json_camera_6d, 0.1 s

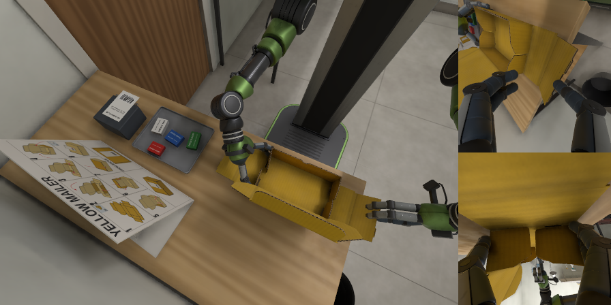R 106 54 679, 64 55 53, 44 -83 34, 126, tips 0 -80 142, 12 62 147, -12 72 146. L 391 165 557, -64 17 75, 73 42 53, 57, tips 0 39 146, 12 -34 146, -12 -34 146. Base. Camera 670, -5 -41 -91
{"right": {"position": [0.106, 0.054, 0.679], "rotation": [-0.628, -0.015, 0.778, 0.438, -0.833, 0.338], "gripper": 0.126, "thumb": [0.000, -0.080, 0.142], "index": [0.012, 0.062, 0.147], "middle": [-0.012, 0.072, 0.146]}, "left": {"position": [0.391, 0.165, 0.557], "rotation": [0.225, -0.890, 0.396, 0.732, 0.423, 0.534], "gripper": 0.057, "thumb": [0.000, 0.039, 0.146], "index": [0.012, -0.034, 0.146], "middle": [-0.012, -0.034, 0.146]}, "base": [0.000, 0.000, 0.000]}

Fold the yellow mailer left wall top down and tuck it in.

{"right": {"position": [0.110, 0.056, 0.678], "rotation": [-0.626, -0.009, 0.780, 0.445, -0.826, 0.347], "gripper": 0.114, "thumb": [0.000, -0.048, 0.150], "index": [0.012, 0.019, 0.145], "middle": [-0.012, 0.051, 0.151]}, "left": {"position": [0.373, 0.151, 0.551], "rotation": [0.225, -0.894, 0.388, 0.722, 0.420, 0.550], "gripper": 0.053, "thumb": [0.000, 0.038, 0.145], "index": [0.012, -0.034, 0.147], "middle": [-0.012, -0.033, 0.146]}, "base": [0.000, 0.000, 0.000]}
